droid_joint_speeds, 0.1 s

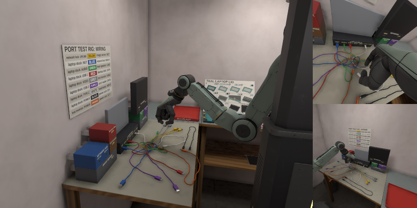R joints -66 15 110 1 -95 15, 266 510 142, -20 -3 -98, 57 81 -14, 8, tips 22 37 129, 24 76 131, 8 52 90, -13 49 79. Torso joints 685. Base. Camera -743 310 545, 94 23 -27, 24 -97 1

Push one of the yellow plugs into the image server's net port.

[0.49, 0.01, -0.22, 0.13, 0.21, -0.16, 0.93, 0.000, 0.000, 0.000, 0.000, 0.000, 0.000, 0.000, 0.000, 0.000, 0.000, 0.000, 0.000, 0.000, 0.000, 0.000, 0.00]
